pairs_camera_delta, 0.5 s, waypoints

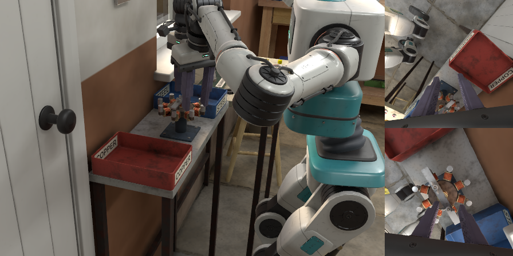R -26 -117 1326, -4 90 44, -57 -38 73, 46. L 7 -65 1093, -8 76 65, -88 25 -39, 42. Base. Camera 619, 4 -90 -44

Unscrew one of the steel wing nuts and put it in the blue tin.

R: position x=-8 y=-4 z=+6 rotation rx=+0.1 ry=+0.1 rz=+0.1 | L: position x=+0 y=+0 z=+0 | base forward=+0 left=+0 turn_left=+0.0
